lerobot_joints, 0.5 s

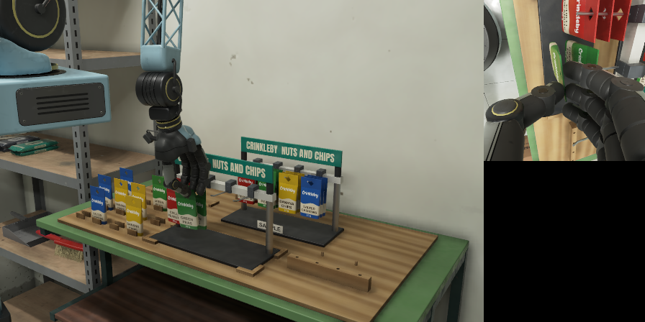R joints -23 50 -4 141 0 -29 8, 486 140 200, 30 7 -95, 92 22 31, 0, tips 0 -11 176, 30 6 178, 0 10 179, -30 8 177. Torso joints 874. Camera -186 -925 614, 60 75 -26, 78 -62 0
{"j1.pos": -23.1, "j2.pos": 49.8, "j3.pos": -3.7, "j4.pos": 141.4, "j5.pos": -0.4, "j6.pos": -29.1, "j7.pos": 8.2, "grip.pos": 0, "thumb_x.pos": 0.0, "thumb_y.pos": -11.3, "thumb_z.pos": 175.9, "index_x.pos": 30.3, "index_y.pos": 6.2, "index_z.pos": 177.6, "middle_x.pos": 0.0, "middle_y.pos": 9.8, "middle_z.pos": 178.8, "ring_x.pos": -30.3, "ring_y.pos": 8.4, "ring_z.pos": 177.0, "t1.pos": 873.6}

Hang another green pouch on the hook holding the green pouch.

{"j1.pos": -22.9, "j2.pos": 49.9, "j3.pos": -3.6, "j4.pos": 137.5, "j5.pos": -0.5, "j6.pos": -25.3, "j7.pos": 8.1, "grip.pos": 0, "thumb_x.pos": 0.0, "thumb_y.pos": -6.8, "thumb_z.pos": 174.3, "index_x.pos": 30.3, "index_y.pos": 4.8, "index_z.pos": 177.0, "middle_x.pos": 0.0, "middle_y.pos": 5.4, "middle_z.pos": 177.4, "ring_x.pos": -30.3, "ring_y.pos": 8.5, "ring_z.pos": 177.0, "t1.pos": 873.6}
